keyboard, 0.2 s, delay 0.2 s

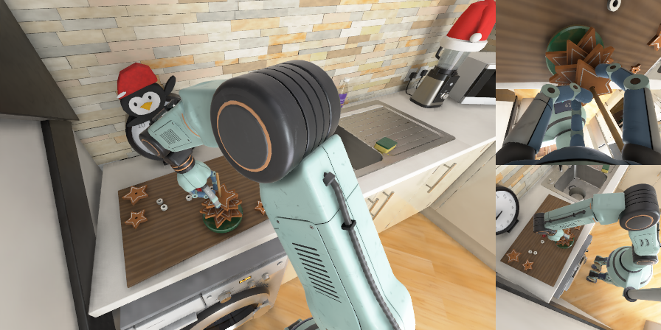R -116 510 404, 33 94 4, 93 -33 19, 43, tips 0 13 125, 35 16 148, -34 15 148. Base. Camera 1539, 0 68 74, 100 0 0

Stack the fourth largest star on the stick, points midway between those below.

> z24 index 1 2 -1 middle -2 3 -2
